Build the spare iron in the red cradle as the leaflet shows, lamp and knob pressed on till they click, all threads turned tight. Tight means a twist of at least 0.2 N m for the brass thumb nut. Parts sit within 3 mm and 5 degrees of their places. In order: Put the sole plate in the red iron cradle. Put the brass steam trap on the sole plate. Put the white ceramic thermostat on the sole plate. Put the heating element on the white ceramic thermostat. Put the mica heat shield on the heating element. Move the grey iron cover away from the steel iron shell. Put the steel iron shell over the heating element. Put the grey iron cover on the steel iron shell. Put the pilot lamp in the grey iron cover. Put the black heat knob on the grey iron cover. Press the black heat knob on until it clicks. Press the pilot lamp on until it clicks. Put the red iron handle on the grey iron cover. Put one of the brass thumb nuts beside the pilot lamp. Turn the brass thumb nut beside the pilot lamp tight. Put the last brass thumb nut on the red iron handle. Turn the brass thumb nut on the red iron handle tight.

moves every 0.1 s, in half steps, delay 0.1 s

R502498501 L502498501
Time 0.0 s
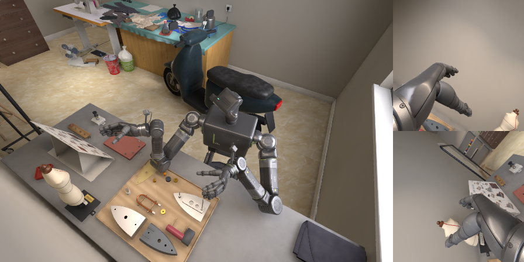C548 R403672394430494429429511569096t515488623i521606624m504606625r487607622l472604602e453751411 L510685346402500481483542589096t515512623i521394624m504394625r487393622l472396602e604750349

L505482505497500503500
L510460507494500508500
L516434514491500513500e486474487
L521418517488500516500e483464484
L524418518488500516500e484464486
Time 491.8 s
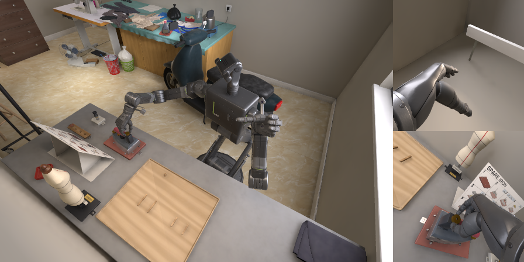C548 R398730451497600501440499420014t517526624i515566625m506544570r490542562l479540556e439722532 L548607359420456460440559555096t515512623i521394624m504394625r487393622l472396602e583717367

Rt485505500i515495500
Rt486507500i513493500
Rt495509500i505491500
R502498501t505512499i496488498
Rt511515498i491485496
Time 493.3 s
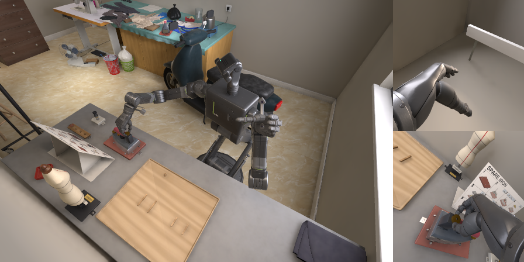C548 R398730451497600501440499420009t514530624i517563625m506544570r490542562l479540556e439722532 L548607359420456460440559555096t515512623i521394624m504394625r487393622l472396602e583718367

Rt503497500i498502500
Rt502496500i498504500
Rt498497500i502503500
Rt491499500i508501500
Rt486503500i514496500
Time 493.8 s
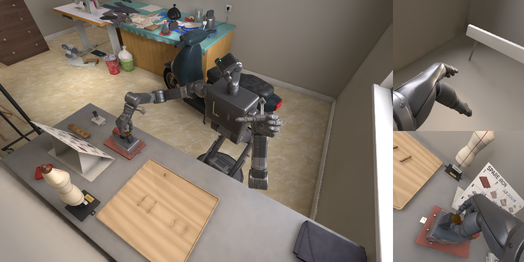C548 R398730451497600501440499420015t516526624i516567626m506544570r490542562l479540556e439722532 L548607359420456460440559555096t515512623i521394624m504394625r487393622l472396602e583717367

Rt485507500i514493500
Rt491508499i508492499
Rt501511499i500489498
Rt509514498i493486496
Rt512515498i492485496
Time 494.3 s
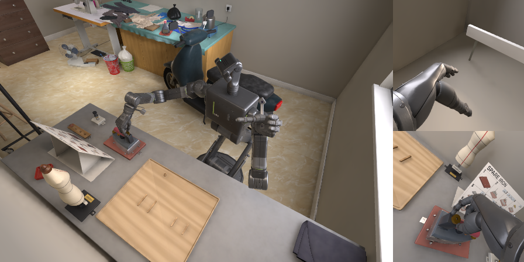C548 R398730451497600501440499420002t502534624i530558625m506544570r490542562l479540556e439722532 L548607359420456460440559555096t515512623i521394624m504394625r487393622l472396602e583718367

Rt513510499i493489496
Rt513510498
Rt513511497i493489495
Rt513512496
Rt514513495i493488494
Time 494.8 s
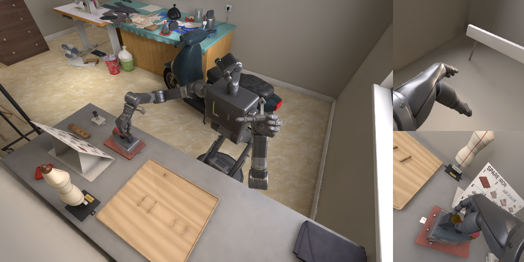C548 R398730451497600501440499420004t505532624i526559626m506544570r490542562l479540556e439722532 L548607359420456460440559555096t515512623i521394624m504394625r487393622l472396602e583718367

Rt514514495i494487494
Ri495486494
Rt512516495i497485495
hold
Rt505499500i497502500
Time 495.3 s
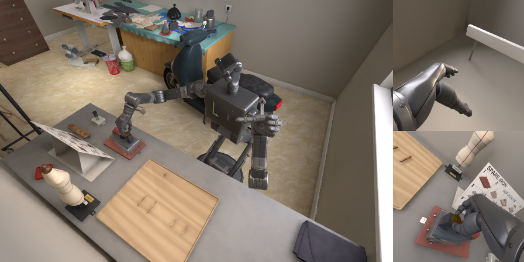C548 R398730451497600501440499420009t514529624i517563626m506544570r490542562l479540556e439722532 L548607359420456460440559555096t515512623i521394624m504394625r487393622l472396602e583718367

Rt503496500i497504500
Rt501496499i499504499
Rt495497499i506502499
Rt488501500i512498500
Rt484506500i515494500
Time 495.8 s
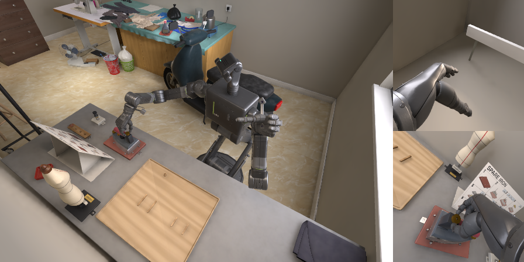C548 R398730451497600501440499420015t515526624i518567625m506544570r490542562l479540556e439722532 L548607360420456460440559555096t515512623i521394624m504394625r487393622l472396602e583717367

Rt488508500i511492500
Rt497510500i503491499
Rt507513499i495488497
Rt511515498i491485496
Rt513510498i493489496
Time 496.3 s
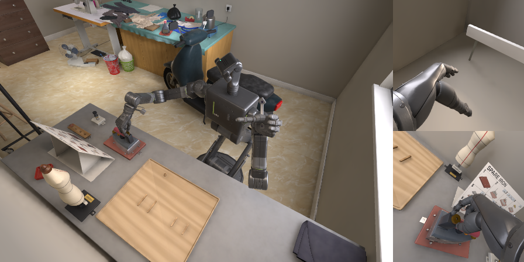C548 R398730451497600501440499420001t503534624i529557625m506544570r490542562l479540556e439722532 L548607359420456460440559555096t515512623i521394624m504394625r487393622l472396602e583718367

R502498499t513510498
Ri494489495
Rt514511497
Rt514512496i493489495
Rt515513495
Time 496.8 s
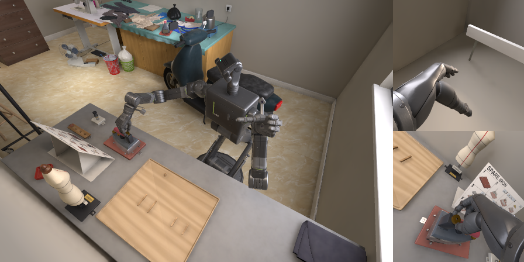C548 R398730451497600501441499420004t505532624i525559625m506544570r490542562l479540556e439722532 L548607359420456460440559555096t515512623i521394624m504394625r487393622l472396602e583718367

Rt515514495i494487495
hold
Rt513516495i497486495
Rt508500500i496502500
Rt508497500i497505500
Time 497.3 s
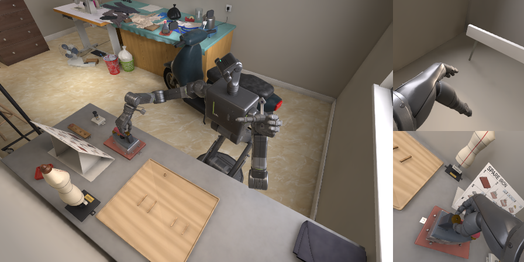C548 R398731451497600501441499419009t511529624i517562626m506544570r490542562l479540556e439722532 L548607359420456460440559555096t515512623i521394624m504394625r487393622l472396602e583718367

Rt506496500i498505500
Rt499498499i503503499
Rt491500500i510500500
Rt485505500i515496500
Rt486507500i514493500
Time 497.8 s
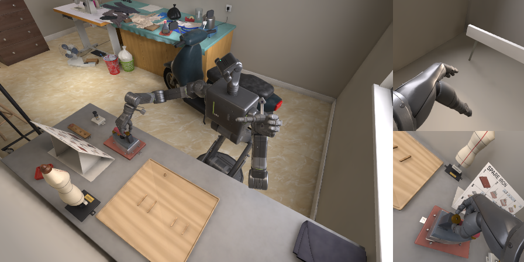C548 R398731451497600501440499420014t512526624i521567626m506544570r490542562l479540556e439722532 L548607359420456460440559555096t515512623i521394624m504394625r487393622l472396602e583717367

Rt493509500i506492499
Rt503512499i498489498
Rt510515498i492485496
Rt514511499
Ri494490496
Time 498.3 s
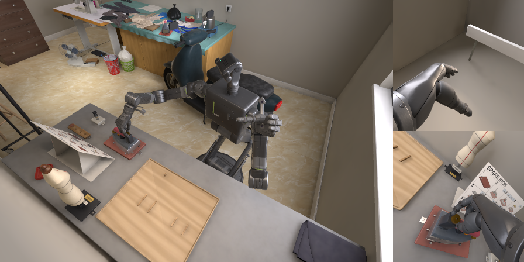C548 R398731451497600501440499420001t503535624i529557625m506544570r490542562l479540556e439722532 L548607360420456460440559555096t515512623i521394624m504394625r487393622l472396602e583718367

Rt514510498i494490496
Rt514511497i493490495
Rt515512496
Rt515512496i493489495
Rt516514496i494488495
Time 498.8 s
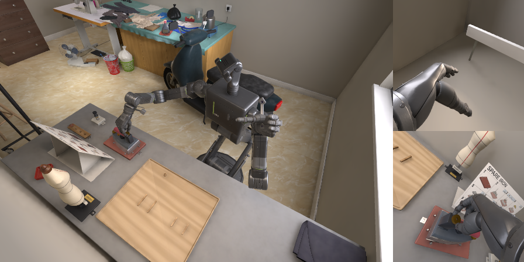C548 R398731451497600501441499419004t504532624i525559625m506544570r490542562l479540556e439722532 L548607359420456460440559555096t515512623i521394624m504394625r487393622l472396602e583718367

Rt516514495i494488495
Rt516516495
Rt512515495
Rt511510497i498492497
Rt511500500i497502500
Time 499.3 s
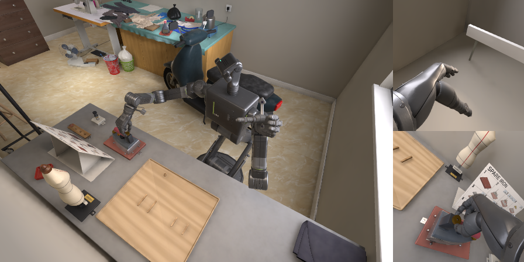C548 R398731450497600501441499419008t506529623i518561625m506544570r490542562l479540556e439722532 L548607359420456460440559555096t515512623i521394624m504394625r487393622l472396602e583718367

Rt511496501i497506500
hold
Ri500503500
Rt500499500i501502500
hold
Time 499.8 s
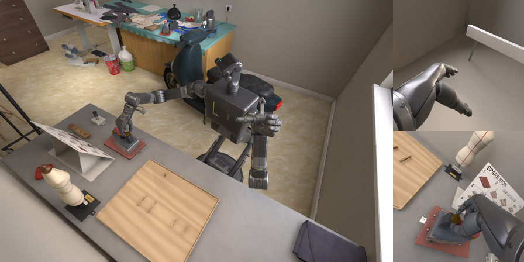C548 R398730451497600501440499420015t517526624i515567625m506544570r490542562l479540556e439722532 L548607360420456460440559555096t515512623i521394624m504394625r487393622l472396602e583717367

Ri499500500
Rt498500500i499500500m500500502r500500502l500499501
Rm500499504r500498504l500498503
Rt498499500i500501500
R502498501500494500500t499496500i500504500m500500502l500500502
R502498501500484500500m500501502l500500501
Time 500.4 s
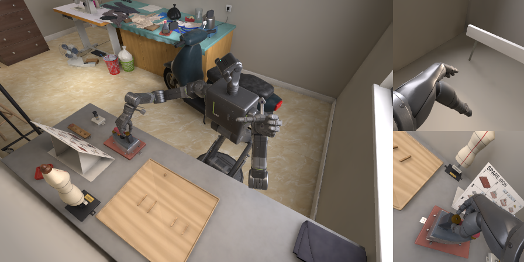C548 R398731451497600501441499420016t515525624i515569626m506543573r490540565l479538558e439722532 L548607359420456460440559555096t515512623i521394624m504394625r487393622l472396602e583718367

R502498501500474500500
R502498501500466500500l500500501
R502496501500462500500
R504496501500460500500
R504496501500460500500
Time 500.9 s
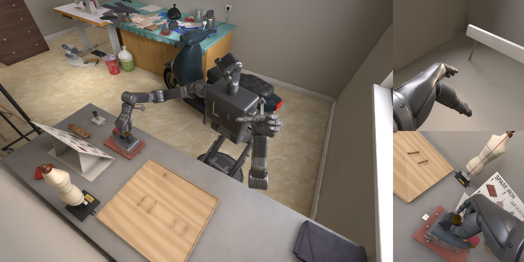C548 R398731451497600501463500407021t514522624i515572626m507544575r490540566l478539560e438721533 L548607359420456460440559555096t515512623i521394624m504394625r487393622l472396602e583718367

R504498501500460500500
R502498501500466500500
R504498501500472500500
R504498501500484500500
R502498501500492500500
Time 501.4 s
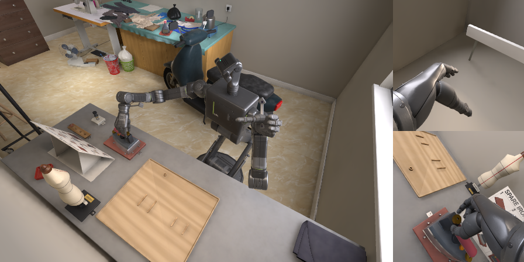C548 R399731451497600500491500400021t514522624i515572626m507544575r490540566l478539560e438720530 L548607359420456460440559555096t515512623i521394624m504394625r487393622l472396602e583718367

hold
R502496499
hold
Rt501503500i500496500
Rt501505500i500494500
hold
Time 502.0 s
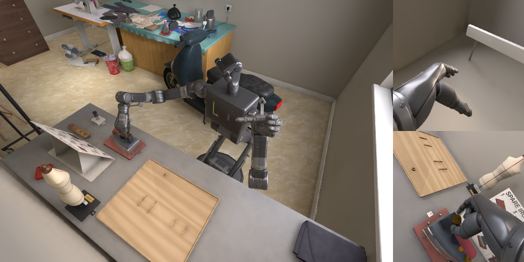C548 R399731451497600500492500400019t515523624i515571626m507544575r490540566l478539560e437720530 L548607359420456460440559555096t515512623i521394624m504394625r487393622l472396602e583717367

Rt500504500i500494500
Rt500503500i500494500
Rt500503500i501494500
Rt500503500i500499499
Rt500501500i501496499
Rt502522492i504475490m500500498r500501498l501500498
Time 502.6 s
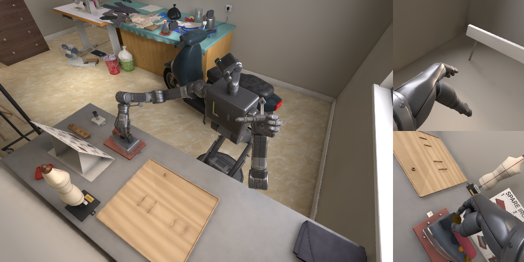C548 R399731451497600500492500400011t515528624i515564626m507544575r490540566l478539560e437720530 L548607359420456460440559555096t515512623i521394624m504394625r487393622l472396602e583717367

Rt505541480i509458477m500500497r500500497
Rt507550469i512450464l501501497
Rm500500497r500500497l501500497
Rt507549469i512450464m500500497r500500497
Rt507547471m500500497l500500498
Ri513447463m500500497r500500497l500500498
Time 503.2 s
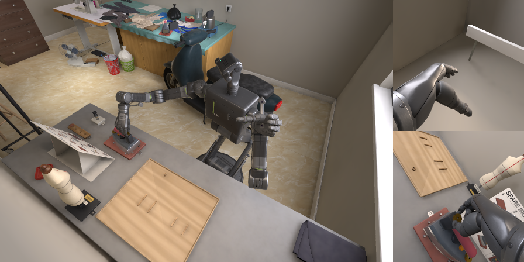C548 R399731451498600500492500400006t515534623i515565625m507544570r491540561l479539555e438720530 L548607360420456460440559555096t515512623i521394624m504394625r487393622l472396602e583717367

Rt507544473i513446462m500500497l500500498
hold
R504496499501504502500m500500497r499501498l500501498
R504496499500510500500
R504494499500518500500i513446463m500500497
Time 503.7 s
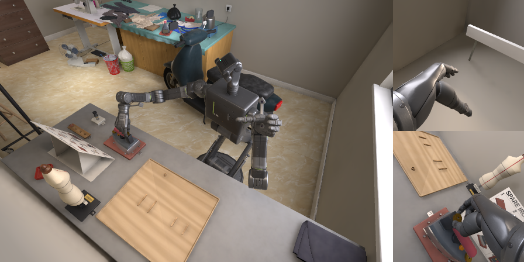C548 R399731451497600500491500400006t515534623i515566625m507544566r490540558l479540553e438720530 L548607360420456460440559555096t515512623i521394624m504394625r487393622l472396602e583718367

R504494499500522500500r500501499l500501499
R504496499501522502500
R504496499500524500500m500501499r500501499l500501499
R504494499500524500500
R502494499500524500500
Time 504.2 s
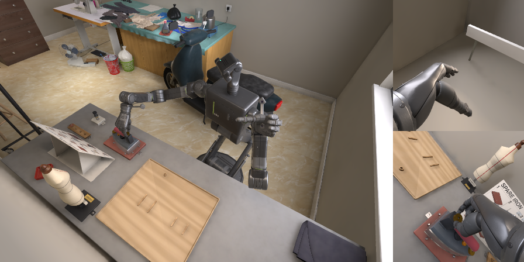C548 R399731451498600500474500404006t511534622i515566625m507545563r490542557l478541551e438721532 L548607360420456460440559555096t515512623i521394624m504394625r487393622l472396602e583718367

R502496499500524500500t513543473r500501499
R502496501498524501500
R502494501498522501500
R502494501501520502500
R502494501501514502500
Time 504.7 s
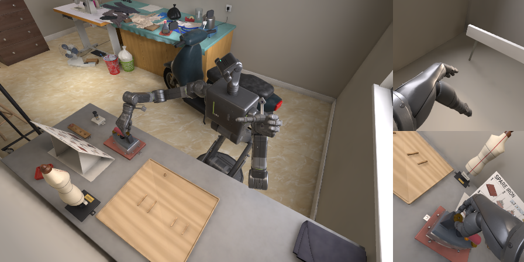C548 R400731451498600499457499410005t508535622i516566625m507545563r490542556l478541551e439722534 L548607359420456460440559555096t515512623i521394624m504394625r487393622l472396602e583718367

Rt517543473i512446463r500501500
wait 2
Rt518543472
R502494501500508500500
R502494501500512500500
R502494501500514500500t519544472
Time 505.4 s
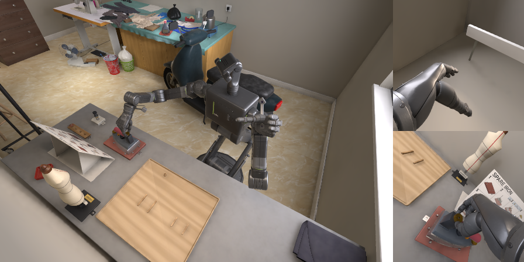C548 R400731451497600499452498412005t508535622i517566625m507545563r490543556l478541551e439722534 L548607359420456460440559555096t515512623i521394624m504394625r487393622l472396602e583717367

R502496501502512499500
R502496501502510499500
Rt519544471i513446463
hold
Rt499525482i510458470
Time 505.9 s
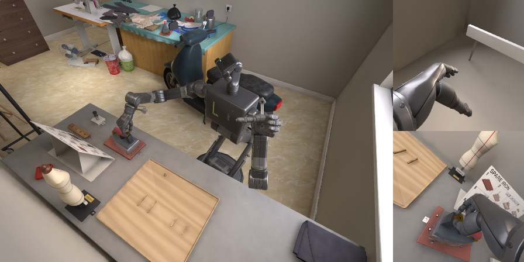C548 R400731450498600499445498416000t523551616i517555622m507545563r490543556l478541551e439722534 L548607359420456460440559555096t515512623i521394624m504394625r487393622l472396602e583717367

R501498504500500500500t491511494i504481487
Rt483472519i494526516m499499511r500497510l501498509
Rt484474517i495523514
Ri497517510
Rt484481509i497512507
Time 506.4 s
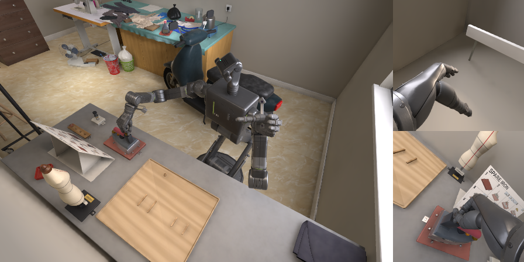C548 R400730452497600500445498417000t531558615i519540619m506544571r490540563l479539557e439722534 L548607360420456460440559555096t515512623i521394624m504394625r487393622l472396602e583718367

Rt486486506i498510505m500500501
R497502497t487482505i496516505
R497492497t488477505i495525505
R497480497t488471504i494531505
R494470500499500498500t491471505i494531506
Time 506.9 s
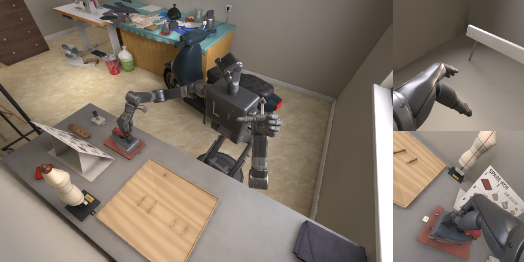C548 R400730452497600500445499417000t529550619i519541620m506544574r490540566l479539560e439722534 L548607360420456460440559555096t515512623i521394624m504394625r487393622l472396602e583718367

R492474502501500496500t492481502i495524504
R497480503501500496500t497493500i498507500
R501490504i498502500
Rt498499500
R502496501
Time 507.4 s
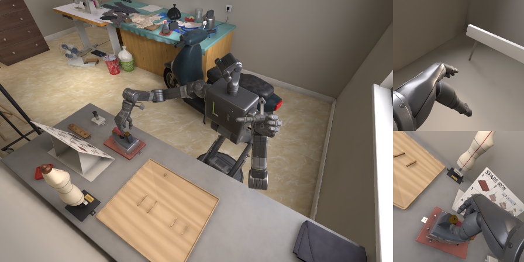C548 R399725452500600500445500417022t518521623i514573626m506544574r490540566l479539560e437719531 L548607359420456460440559555096t515512623i521394624m504394625r487393622l472396602e583718367

Rt499500501
hold
Rt499501501
hold
hold
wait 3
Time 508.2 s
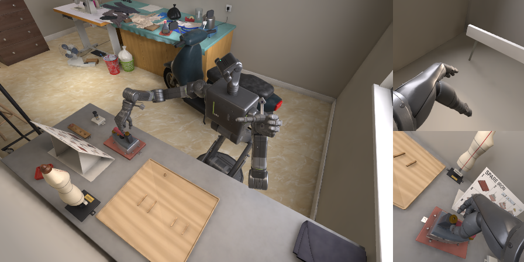C548 R399725452500600500445500417022t515522625i514573627m506544574r490540566l479539560e437719531 L548607359420456460440559555096t515512623i521394624m504394625r487393622l472396602e583718367

hold
hold
hold
Rt499500500
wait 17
R500502500500486500500
R500506500500470500500
R498508499500462500500
R499508498498460501500
R499508498498462501500
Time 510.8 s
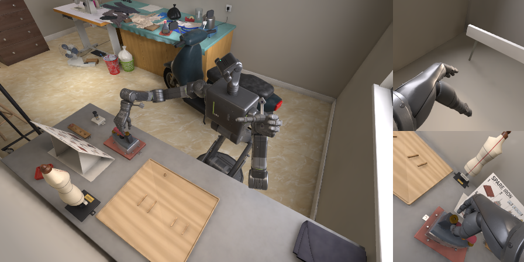C548 R398726452500600500461500408022t515522625i514573627m506544574r490540566l479539560e437719531 L548607359420456460440559555096t515512623i521394624m504394625r487393622l472396602e583718367

R500510500500462500500
R498516501500470500500
R500520500500478500500
R502516499
R502504499500496500500
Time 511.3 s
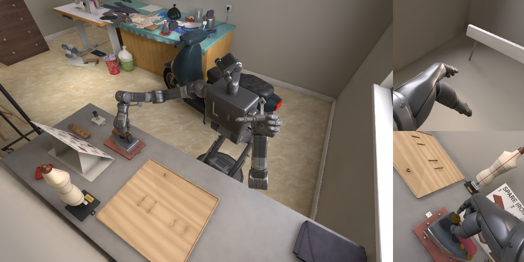C548 R398730451500600500486500401022t515522625i514573627m506544574r490540566l479539560e437720530 L548607359420456460440559555096t515512623i521394624m504394625r487393622l472396602e583718367

hold
hold
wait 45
Rt500504500i499489500
R504498499t500505500i499488500
Rt500505500i499487500
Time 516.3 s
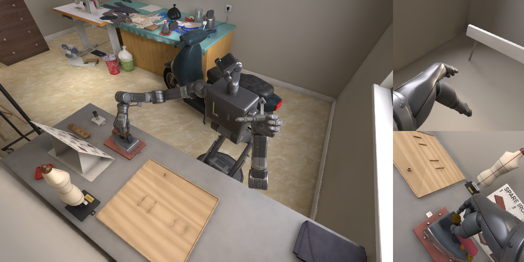C548 R397731451500600500487500401018t515523625i514569627m506544574r490540566l479539560e437720529 L548607359420456460440559555096t515512623i521394624m504394625r487393622l472396602e583717367

Rt500505500i499489499
Rt500505500i499493499
Rt500505500
Rt502520493i504469489m500500499r500500499l500500499
Rt505540481i509451473m500500497r500500497l500500497
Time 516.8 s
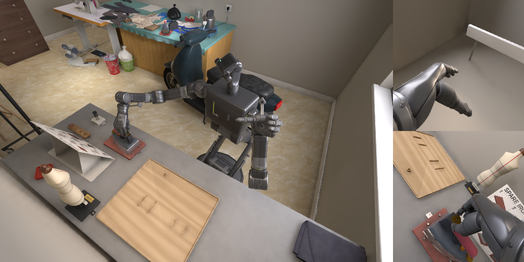C548 R398731451500600500487500401010t515527625i515562628m506544574r490540566l479539560e437720529 L548607359420456460440559555096t515512623i521394624m504394625r487393622l472396602e583717367

Rt508552467i513441455
Rt507553467m500500497r500500497
Rt508553466i511441454m500500497r500500497l501500498
Rt509550468i514439453m500500497l501501498
Rt509547470m500500497r500500497l501501498
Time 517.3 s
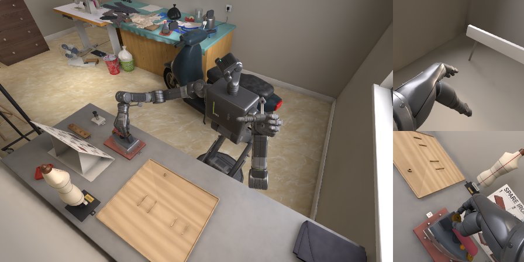C548 R398731451500600499487499401006t515533623i516565628m506544570r490540562l479539556e438720530 L548607360420456460440559555096t515512623i521394624m504394625r487393622l472396602e583717367

Rt508546471i515436453m500500497r500500497l500500498
R502498499500500500500
Rm500500497r500501497l500500498
Ri516435451m500500497l500501498
hold
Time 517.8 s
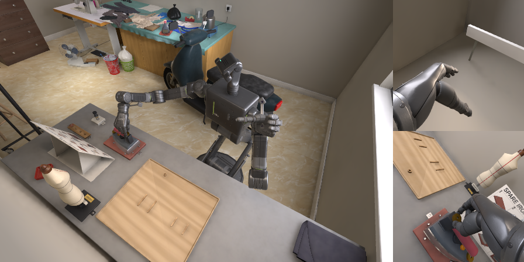C548 R398731451500600498487498401006t515533623i515565628m506544566r491541558l479540553e438721530 L548607360420456460440559555096t515512623i521394624m504394625r487393622l472396602e583718367

Rt507540477i513440462
Rt503519493i505470490
Rt500499500i500501500m500500501r500500501l500499501
hold
Rt500501499i500504500
Rt500500499i500503500
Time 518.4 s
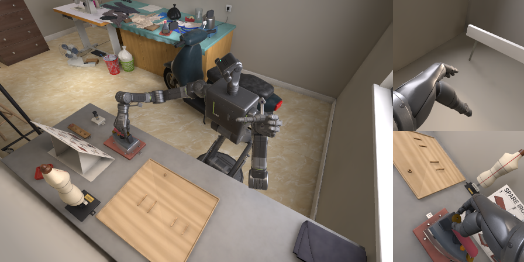C548 R398731451500600498487499401010t515529624i515565628m506544565r491541558l478540553e438721530 L548607359420456460440559555096t515512623i521394624m504394625r487393622l472396602e583718367

Rt500498499i499505499m500500501
Rt500492500i500507498m500501503r500499504l500500503
Rt500485501i500509498m500500504
Rt500489501i500506498m500500504
Rt500496501i500502499m500500504r500500502l500500502
